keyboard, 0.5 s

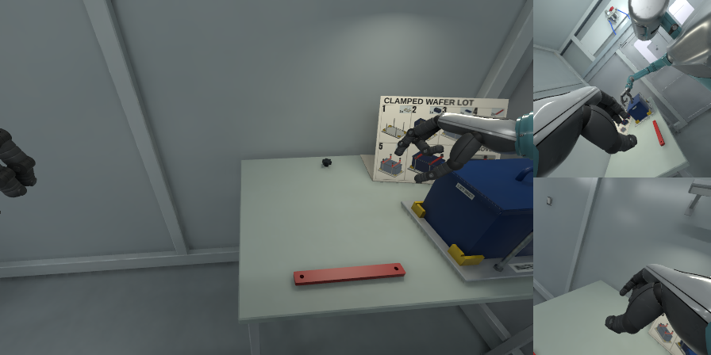R 264 225 355, -47 86 19, -28 -35 89, 29, tips 15 16 124, 15 77 125, 6 44 74. L -265 147 171, 56 82 10, -80 57 -16, 34, tips 15 -23 124, 21 -71 125, 4 -72 125. Base. Head 0 36. Camera 1228, 0 59 81, 100 0 0

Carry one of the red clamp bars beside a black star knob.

R> d7 f28 s7 k5 e3 j1 x1
